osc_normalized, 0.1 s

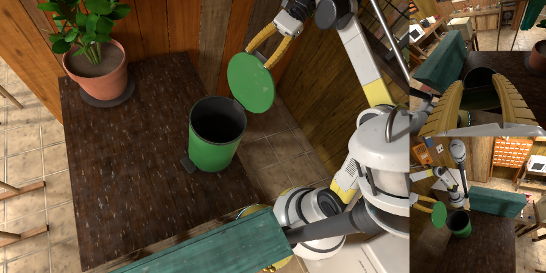R 539 184 603, -22 73 -64, 96 29 0, 71. Camera 49 612 1157, 42 -23 -88, -36 -93 7

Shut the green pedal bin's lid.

[-0.015, 0.038, 0.006, -0.013, 0.005, 0.000, -0.09]
